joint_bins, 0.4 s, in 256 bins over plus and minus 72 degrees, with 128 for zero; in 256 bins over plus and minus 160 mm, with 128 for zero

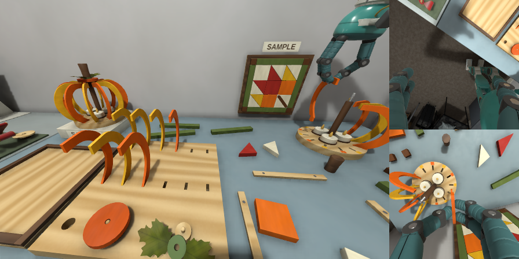R joints 91 111 -89 96 106 -77 -44, 378 -555 189, 7 0 -100, 67 74 5, 0, tips 0 -10 145, 12 7 146, -12 7 146. L joints 107 110 -70 124 -61 101 -49, 299 371 316, 0 0 -100, 0 -100 0, 126, tips 0 75 145, 12 -74 147, -12 -74 147. Torso joints 475. Base. Head -25 29. Camera 190 -39 234, 79 -37 -48, -43 -90 0

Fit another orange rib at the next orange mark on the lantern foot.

118 124 123 103 136 137 105 0 128 128 128 128 128 128 128 128 128 128 128 128 128 128 128 128 255 128 128 128 128 128 128 128 128 128 128 128 128 128 128 128
